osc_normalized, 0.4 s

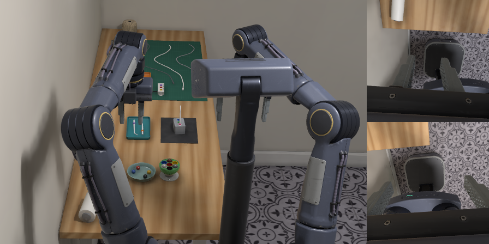R 440 -70 1282, 0 0 -100, 0 -100 0, 110. L 447 226 1263, 6 -1 -100, -3 -100 0, 38. Camera -956 162 2130, 85 -5 -53, -3 -100 4

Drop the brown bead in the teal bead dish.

[0.000, 0.000, 0.000, 0.000, 0.000, 0.000, -1.00, 0.403, -0.178, -0.354, -0.008, -0.066, -0.019, 0.61]
